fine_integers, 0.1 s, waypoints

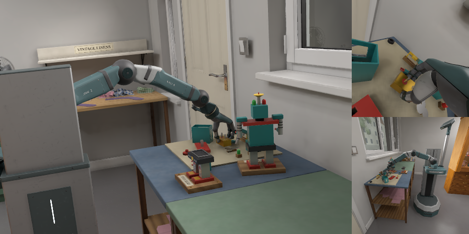R 203 -747 46, 7 0 -100, 7 -100 0, 34, tips 15 22 124, 24 70 125, 6 71 125. Base. Camera -1421 -77 557, 94 -26 -22, -29 -95 -8
20280,-74700,4569,-31366,-1074,-1136,3404,1486,2160,12402,2361,7044,12507,647,7085,12477,0,0,0

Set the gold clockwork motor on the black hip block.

18941,-72209,7569,-31362,-1078,-1142,1943,1590,3553,12118,2297,6175,12332,636,6317,12284,-5,0,1
